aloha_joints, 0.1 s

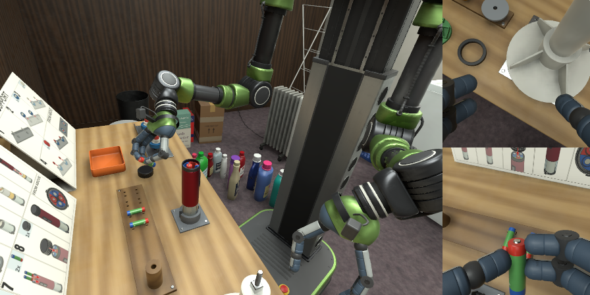R joints 12 -1 105 58 -82 62, 586 -189 167, 66 18 -73, 11 -98 -14, 9, tips 0 -12 128, 12 15 130, -12 13 130. L joints 22 -7 118 46 -90 74, 511 290 170, 52 8 -85, 16 -99 0, 69, tips 0 44 146, 12 -43 147, -12 -43 147. Torso joints 666. Base. Camera 826 335 573, -61 -60 -52, -74 67 8
[0.379, -0.123, 2.064, 0.798, -1.569, 1.299, 0.55, 0.000, 0.044, 0.146, 0.012, -0.043, 0.147, -0.012, -0.043, 0.147, 0.209, -0.015, 1.837, 1.017, -1.428, 1.077, 0.07, 0.000, -0.012, 0.128, 0.012, 0.015, 0.130, -0.012, 0.013, 0.130, 0.666, 0.000, 0.000, 0.000]

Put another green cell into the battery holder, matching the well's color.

[0.379, -0.123, 2.064, 0.798, -1.569, 1.299, 0.55, 0.000, 0.044, 0.146, 0.012, -0.043, 0.147, -0.012, -0.043, 0.147, 0.214, -0.133, 1.950, 1.172, -1.392, 0.798, 0.00, 0.000, -0.007, 0.125, 0.012, 0.011, 0.128, -0.012, 0.007, 0.128, 0.666, 0.000, 0.000, 0.000]
